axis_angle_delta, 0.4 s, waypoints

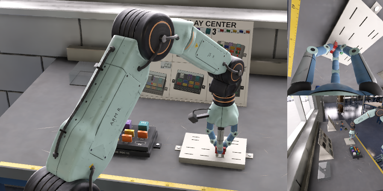R 482 -212 53, 0 0 -100, 99 13 0, 3, tips 0 -14 146, 5 5 145, -5 5 145. Base. Camera -665 -417 844, 82 31 -47, 34 -94 -3

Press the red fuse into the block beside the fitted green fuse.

position: -0.4 4.6 5.5; gripper: 2.3; thumb: 0.0 2.5 -1.5; index: -2.6 -1.7 -2.3; middle: 2.5 -1.8 -2.3
